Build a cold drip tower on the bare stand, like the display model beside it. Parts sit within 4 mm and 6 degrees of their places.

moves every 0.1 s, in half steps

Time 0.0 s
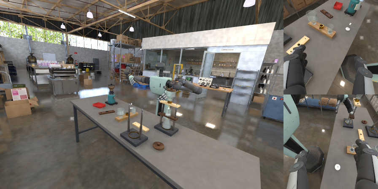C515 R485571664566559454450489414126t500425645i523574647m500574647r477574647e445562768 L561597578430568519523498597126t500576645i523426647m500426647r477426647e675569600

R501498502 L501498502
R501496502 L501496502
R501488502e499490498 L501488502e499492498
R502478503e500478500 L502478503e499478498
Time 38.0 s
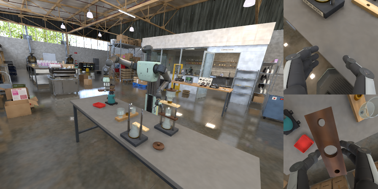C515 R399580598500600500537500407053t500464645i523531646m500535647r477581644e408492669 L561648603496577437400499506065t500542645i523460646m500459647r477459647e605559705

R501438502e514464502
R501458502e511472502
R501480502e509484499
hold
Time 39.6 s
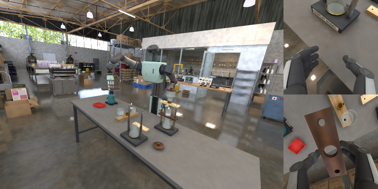C515 R418573574501600500537500407053t500464645i523531646m500535647r477581644e429485648 L581648580496577437400499506065t500542645i523460646m500459647r477459647e623559684

B510562500
B510564500
B511567500
B511570499
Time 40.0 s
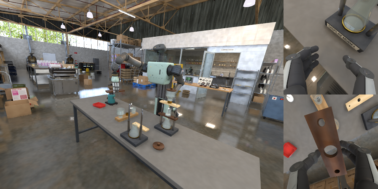C515 R437573552501600500537500407053t500464645i523531646m500535647r477581644e447485626 L600648557496577437400499506065t500542645i523460646m500459647r477459647e641559662

B511570499
B511570500
B511569500
B511567500
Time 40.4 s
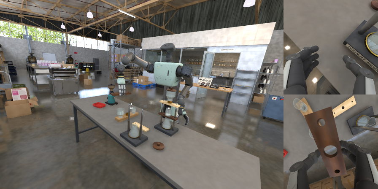C515 R457573528501600501536500407053t500464645i523531646m500535647r477581644e467485603 L620648533496577437400499506065t500542645i523460646m500459647r477459647e661559638

B510564500
B510560500
B509557500
B508552500
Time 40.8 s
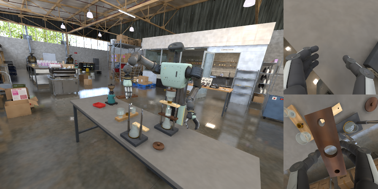C515 R474573508501600501536500407053t500464645i523531646m500535647r477581644e484485582 L637648513495577437400499506065t500542645i523460646m500459647r477459647e679559617

B507545500
B507538500
B505532500
B504525500
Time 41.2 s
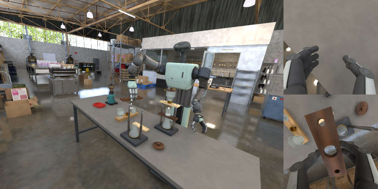C515 R485573495500600501536501407053t500464645i523531646m500535647r477581644e495485568 L647648500495577437400499506065t500542645i523460646m500459647r477459647e690558604

B503517500
B502509500
hold
hold
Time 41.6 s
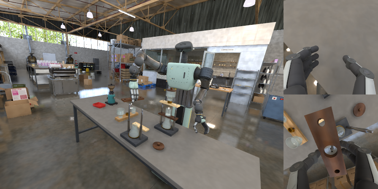C515 R487573492500600501536501407053t500464645i523531646m500535647r477581644e499485564 L649648498495577437400499506065t500542645i523460646m500459647r477459647e693558600

R500498503500494500500
R503498498500486500500
R507498493500478500500
R508496490500470500500
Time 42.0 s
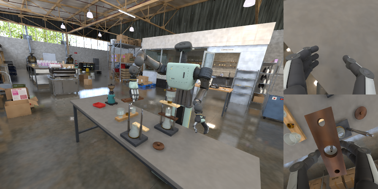C515 R487573492501600501548501412053t500464645i523531646m500535647r477581644e499485563 L649648498496577437400499506065t500542645i523460646m500459647r477459647e693559600

R506496488499466498500
R506498491499464498500
R504498492500462500500
R506498491500462500500
